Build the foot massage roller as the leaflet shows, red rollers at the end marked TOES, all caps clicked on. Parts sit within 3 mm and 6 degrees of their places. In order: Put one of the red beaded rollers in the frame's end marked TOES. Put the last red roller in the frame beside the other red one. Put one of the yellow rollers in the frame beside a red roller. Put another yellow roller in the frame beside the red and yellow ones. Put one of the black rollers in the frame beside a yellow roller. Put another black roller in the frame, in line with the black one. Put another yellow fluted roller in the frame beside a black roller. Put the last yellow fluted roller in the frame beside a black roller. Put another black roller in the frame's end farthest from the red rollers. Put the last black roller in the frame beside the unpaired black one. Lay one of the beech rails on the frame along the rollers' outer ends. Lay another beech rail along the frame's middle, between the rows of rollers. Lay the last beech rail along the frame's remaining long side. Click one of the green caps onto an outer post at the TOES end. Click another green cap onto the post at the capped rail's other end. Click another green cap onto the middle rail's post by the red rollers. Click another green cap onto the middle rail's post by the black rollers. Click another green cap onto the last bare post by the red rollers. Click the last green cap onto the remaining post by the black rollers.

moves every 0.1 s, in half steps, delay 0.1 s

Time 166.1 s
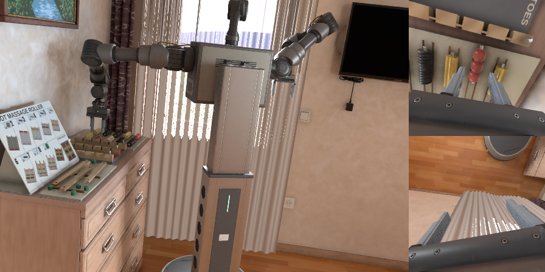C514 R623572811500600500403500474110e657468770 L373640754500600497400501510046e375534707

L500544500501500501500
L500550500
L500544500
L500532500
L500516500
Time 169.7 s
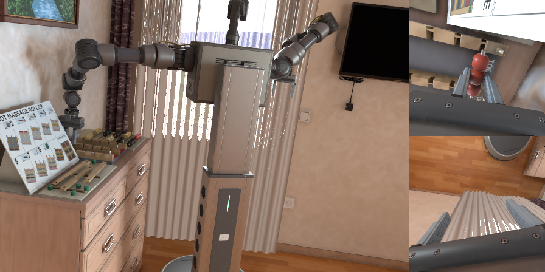C514 R623572810500600500403500474110e657468770 L356643696500600499401500511026e383533659

L501518499
L501522501
L501526499e491496523
L499524499e491498523
L499514499e496500513
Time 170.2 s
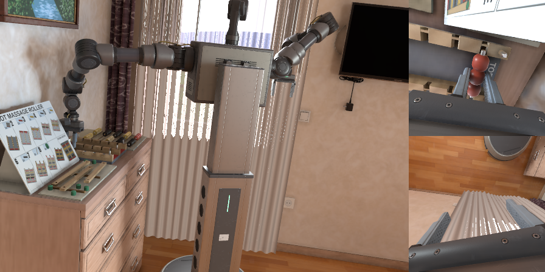C514 R623572810500600500403500474110e657468770 L356648696500600498401501512026e381533665

Le499498504
hold
hold
hold
L501500499500500500510
L501500499500500500509
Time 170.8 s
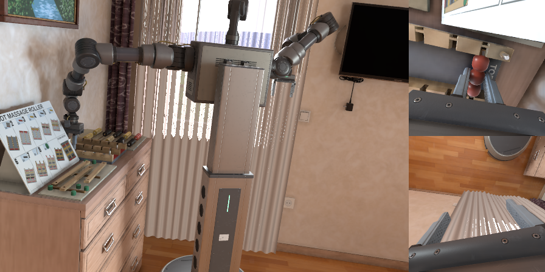C514 R623572810500600500403500474110e657468770 L356650696500600498401501512026e381533665

hold
L500500500
L500490500
L499474501
L506456509500516500500e507484476
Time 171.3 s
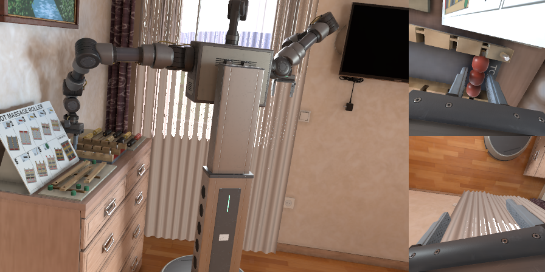C514 R623572810500600500403500474110e657468770 L356649696500600498401501512035e381532665

L517442523500544500500
L532448544500566500511
L546470567500574500500
L557490584500578500500
L558500588500578500500
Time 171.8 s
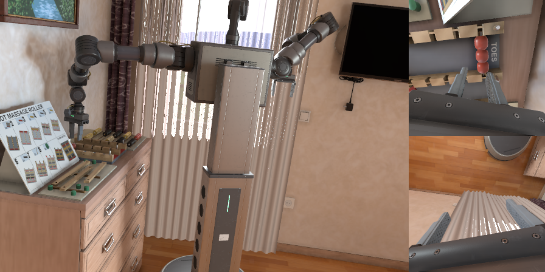C514 R624572810500600500403500474110e657468770 L363638706499600499416500555046e381529664

L561502589501578499500
L561502586501578499500
L560502584500578500500
L561502586500576500500
L560502587500576500500
